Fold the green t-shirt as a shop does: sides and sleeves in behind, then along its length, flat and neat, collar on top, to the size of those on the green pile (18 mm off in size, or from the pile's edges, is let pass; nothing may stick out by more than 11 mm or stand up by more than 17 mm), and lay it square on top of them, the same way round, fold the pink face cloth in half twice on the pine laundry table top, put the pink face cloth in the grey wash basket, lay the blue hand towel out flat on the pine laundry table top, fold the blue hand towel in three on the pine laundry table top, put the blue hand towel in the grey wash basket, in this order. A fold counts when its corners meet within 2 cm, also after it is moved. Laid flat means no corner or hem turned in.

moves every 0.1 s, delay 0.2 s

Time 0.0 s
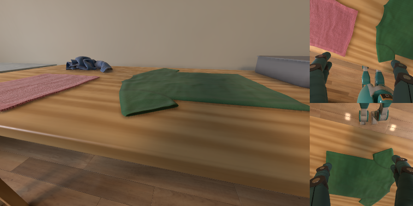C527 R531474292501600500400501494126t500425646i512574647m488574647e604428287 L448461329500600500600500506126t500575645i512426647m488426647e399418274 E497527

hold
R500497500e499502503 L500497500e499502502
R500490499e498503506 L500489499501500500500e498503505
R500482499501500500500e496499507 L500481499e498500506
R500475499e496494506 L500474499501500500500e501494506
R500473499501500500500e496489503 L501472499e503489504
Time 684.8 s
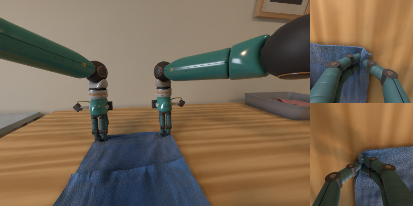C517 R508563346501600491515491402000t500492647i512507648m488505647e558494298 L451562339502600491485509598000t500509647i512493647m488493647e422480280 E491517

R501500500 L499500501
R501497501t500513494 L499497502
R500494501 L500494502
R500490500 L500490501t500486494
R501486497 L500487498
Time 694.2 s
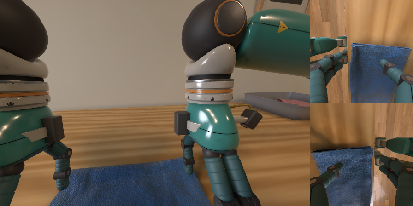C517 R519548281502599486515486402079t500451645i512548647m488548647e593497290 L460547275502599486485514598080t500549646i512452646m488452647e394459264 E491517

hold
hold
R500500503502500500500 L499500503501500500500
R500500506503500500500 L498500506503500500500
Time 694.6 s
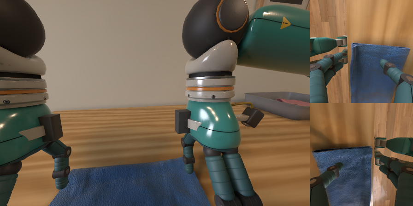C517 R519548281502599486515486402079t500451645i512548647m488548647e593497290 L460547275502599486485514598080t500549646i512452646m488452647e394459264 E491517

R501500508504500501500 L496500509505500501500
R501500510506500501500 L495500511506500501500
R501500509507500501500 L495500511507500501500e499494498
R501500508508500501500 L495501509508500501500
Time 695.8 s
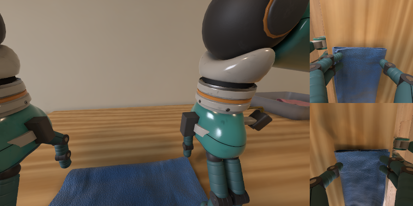C517 R520549288498599517515517403079t500451645i512548647m488548647e596496289 L456548283497598517485482597080t500549646i512452646m488452647e392458262 E491517

R501517492 L501517489
R501517494 L501517492e503510504
R501514497 L501513495
R500509499 L500509498
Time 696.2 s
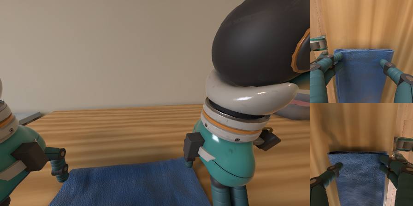C517 R521557285497598518515519403079t500451645i512547647m488548646e596501287 L457556278497598519485481597080t500549646i512452646m488452647e393463263 E491517

R500505499 L500506500
Rm500501500
Ri500501499
R500501500i500502499 Lm500501500
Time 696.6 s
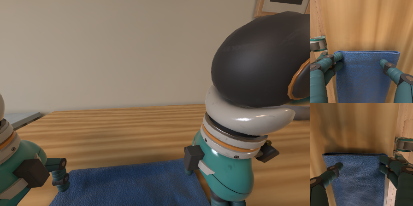C517 R521558285497598518515518403078t500451645i512547646m488547646e596502287 L457558278497598519485481597080t500549646i512452646m488451647e393465264 E491517

R500501500501500500500m500502500
Ri500502500 L499501500
R500501500 L499502499
Ri500502501m500502501 L500502499
R500502499 L500502499
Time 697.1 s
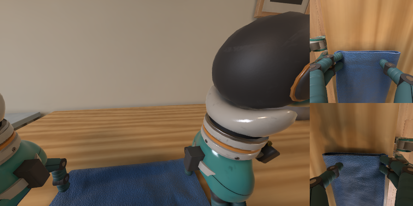C517 R521559285497598519515519403079t500451645i512548646m488547646e596502287 L457558278497598519485481597080t500549646i512452646m488452646e393465264 E491517

L499502500
Rm500503500
hold
Ri500503500 Li500500501
R500501500
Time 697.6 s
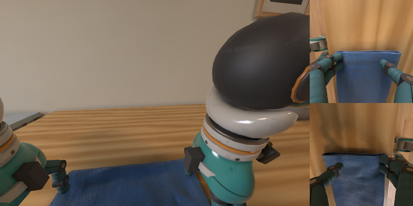C517 R521559285497598519515519403079t500451645i512547647m488547647e596503286 L457558277497598518485481597079t500549646i512452646m488452646e393465264 E491517

R500498500m500504500 L499498500
R500495500i500503500 L499495501
R500491501 L500491502
R499487503 L500487502
R497486505i500499500m500501500 L501485504i500500499
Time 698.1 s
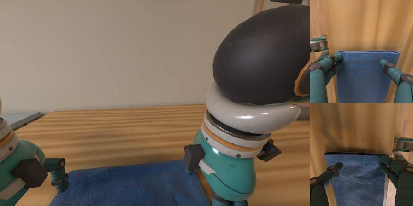C517 R521556285497598519515519403081t500451645i512550647m488550647e596501287 L457555278497598519485481597079t500549646i512452647m488452647e393464263 E491517

R495487507m500498500 L503487507
R494491509i500498500 L504491510
R493496509 L504496510
R493500510 L505499511
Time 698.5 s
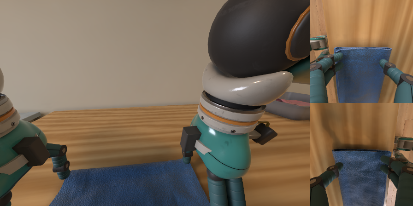C517 R519551288497598519515519403081t500451645i512549647m488549647e594499289 L458551281497598519485481597079t500549646i512452646m488452647e393460263 E491517

R493500511 L505499513e508496506
R492500512 L505500514
R492500513 L506500514
R493500511 L505500512
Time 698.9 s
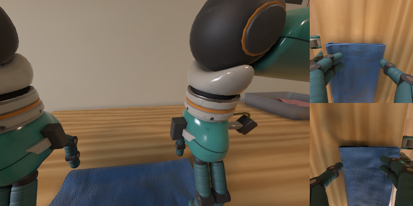C517 R515551292497598519515519403080t500451645i512548647m488549647e591498291 L460550286497598519485481597079t500549646i512452646m488452647e396459265 E491517

R495500507 L503500508
R497500503 L502500504
R499500501
hold
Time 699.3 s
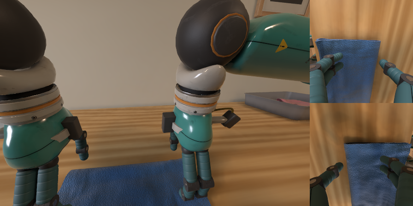C517 R513551296497598519515519403080t500451645i512548647m488549647e589498291 L461550290497598519485481597079t500549646i512452646m488452647e398459267 E491517

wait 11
R500500501 L500500501
B499500500
R500500502 L500500501 B498501499
R500500503500499500500 L500500502 B497502498
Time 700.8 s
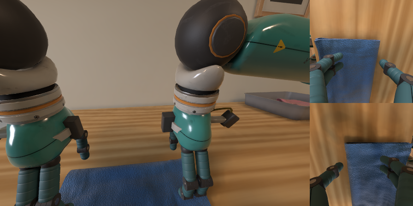C517 R513551296497598519515519403080t500451645i512548647m488549647e589498291 L462550290497598519485481597079t500549646i512452646m488452647e398459267 E491517

R499500503 L500500503 B497502498
R499500504 L500500504500499500500 B496502498
R500500506 L500501504 B495503497
R501500506500499500500 L500500504500499500500 B494503496
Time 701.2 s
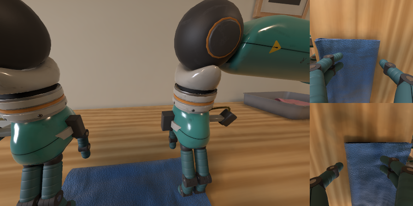C517 R513551298497598519516519403080t500451645i512548647m488549647e590497292 L462550292497598519484481597079t500549646i512452646m488452647e398459267 E491517

R500499506 L500500505 B494503496
R500500508500499500500 L500500507500499500500 B493504496
R500500510 L500500507 B492505495
R499500510500499500500 L500500507500499500500 B492505494
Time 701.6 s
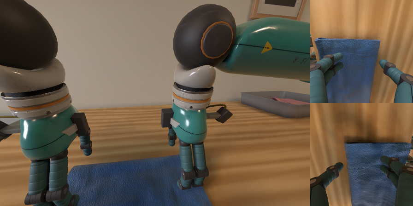C517 R513551301497598519517519403080t500451645i512548647m488549647e590497292 L461550294497598519483481597079t500549646i512452646m488452647e398459268 E491517

R499499509 L499500508 B491505494
R500500510500499500500e500494501 L500500509500499500500 B490505494
R500500511500498500500 L500500509500498500500 B489506494
R499500512 L499500509 B489506494
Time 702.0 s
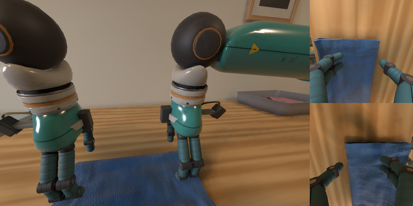C517 R513551305496598519518519404080t500451645i512548647m488549647e590495292 L461550297497598519482481597079t500549646i512452646m488452647e399460268 E491517

R499501513500499500500 L499501509500499500500 B489507493
R499500514500498500500 L500500511500498500500 B488507492
R499499514 L500500512500498500500 B487507492
R498499513500499500500 L499500511 B487507492
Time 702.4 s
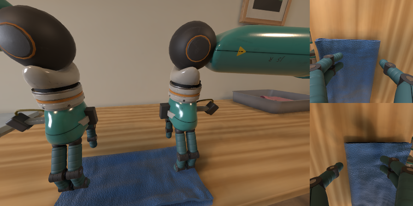C517 R512551312496598518521519404080t500451645i512548647m488549647e589494293 L461550302496598518479481596079t500549646i512452646m488452647e400460269 E491517

R498500514500498500500 L499500511501498500500 B487508492
R498500515500498500500 L499500512e505498503 B487508492
R498500516500498500500 L499500513500498500500 B486508492
R499500516501498500500 L499499513500498500500 B486508491
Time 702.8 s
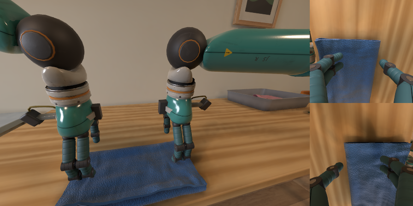C517 R512551317496598518523518404080t500451645i512548647m488549647e588494293 L461550307496598519477481595079t500549646i512452646m488452647e402461270 E491517

R499499515501498500500 L499499512500498500500 B486508491
R498500515500498500500 L499500512 B485508491
R497500517 L499501513500498500500 B485508491
R498499516500498500500 L499500513 B485508491
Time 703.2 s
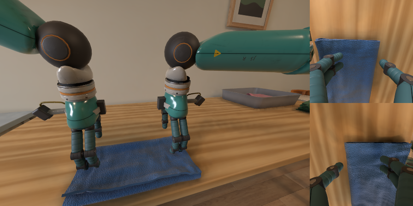C517 R511551325495598518526519405080t500451645i512548647m488549647e586493295 L460550313495598518474481595079t500549646i512452646m488452647e403461271 E491517

R498499516 L499500513500498500500 B485508491
R497501516500498500500 L498500513500498500500 B485509490
R497500516 L498500513501498500500 B486509490
R497500516501498500500 L497500513 B486508491
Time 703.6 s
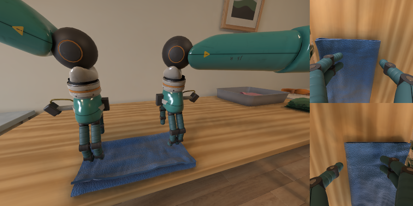C517 R510551332495598518529518406080t500451645i512548647m488549647e583492295 L460550318494598518471481594079t500549646i512452646m488452647e405462272 E491517

R497500516 L498500512500498500500 B485508492
R498500516500498500500 L499500512 B485508491
R498499515500498500500 L498500512500498500500 B486508491
R497500515 L497500513 B486508491
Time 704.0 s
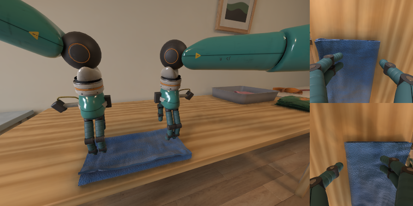C517 R508551339494598518531519407080t500451645i512548647m488549647e579491296 L459550324494598518469481593079t500549646i512452646m488452647e407463273 E491517

R496500515500498500500 L498500512500498500500 B487508492
R497499514 L499500511 B487507492
R497500513500498501500 L499500511500499500500 B487507492
R497501512 L498500510500498500500 B488507492
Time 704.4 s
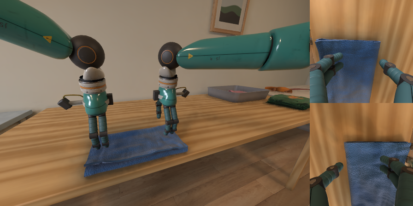C517 R507551345494598518534519408080t500451645i512548647m488549647e576490297 L458550329494598518466481592079t500549646i512452646m488452647e409465274 E491517

R497500513500499500500 L497499511501498500500 B488507493
R497499513 L497500510 B489507493
R497500511501498500500 L498500509500499500500 B489506493
R497500510 L499500509 B490505494
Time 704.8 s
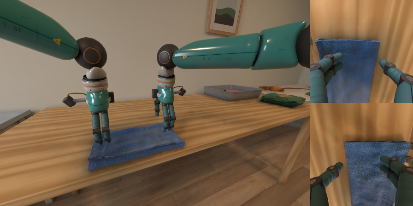C517 R506551351493598517535518408080t500451645i512548647m488549647e571490298 L457550333493598518465481592079t500549646i512452646m488452647e410466275 E491517

R498500510500499500500 L499500508500499500500 B491505495
R498500510500499500500 L499500508500498500500 B491505495
R497500509 L498501507 B492505495
R498500507500499500500 L499500506 B492504495
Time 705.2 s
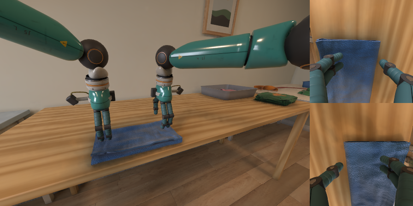C517 R505551355493598517537519409080t500451645i512548647m488549647e568489298 L456550337493598517462481591079t500549646i512452646m488452647e412467276 E491517

R499499507 L499499506501499500500 B493504495
R499500507500499500500 L499500505 B494504496
R498500506 L498501505 B495503497
R498501505 L498501504 B496502498
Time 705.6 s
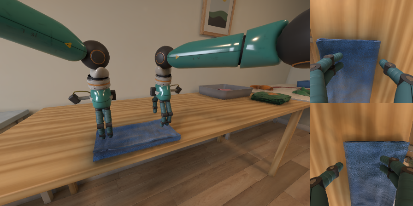C517 R504551358492598517539519410080t500451645i512548647m488549647e564489299 L455550340493598518461481590079t500549646i512452646m488452647e413467277 E491517

R499500504 L500500503 B497502498
R500500503 L501499503500499500500 B497502498
R500500502
R499500501500499500500 B499500499
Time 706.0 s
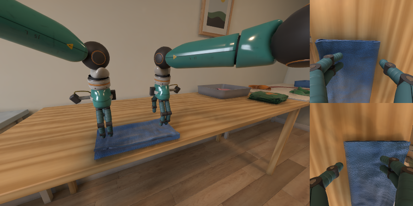C517 R503551360493598517539519410080t500451645i512548647m488549647e562489299 L455550341493598518460481590079t500549646i512452646m488452647e414468277 E491517

L500500501
hold
hold
hold
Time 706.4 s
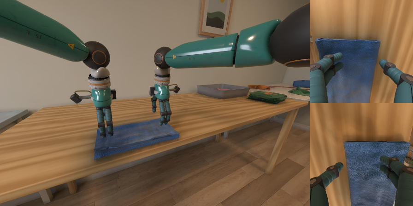C517 R503551360492598517540519410080t500451645i512548647m488549647e562489299 L455550341493598518460481590079t500549646i512452646m488452647e414468277 E491517

R501500497499500500500t500493500i500507500m500506500 L501500497499500500500t500506500i500494500m500494500
R503500494498500499500t500492500i500508500m500507500 L503500494498500499500t500508500i500492500m500492500
R504500490496500498500 L506500491496500498500
R505500488495500498500 L507500488495500498500
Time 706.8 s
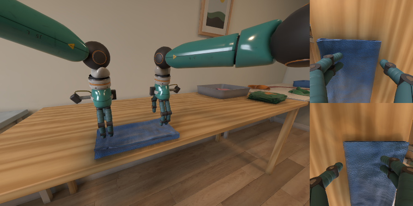C517 R504551359493598516540517410089t500447645i512553647m488552647e563489299 L456550340493598516460482590087t500553646i512448646m488448647e414468277 E491517

R506501486494501497500 L507500487494500498500t500502500
R506501486494501497500 L507500487494500498500
R505501486494500498500 L508501486494501497500
R506501486494500497500 L508502486494501497500
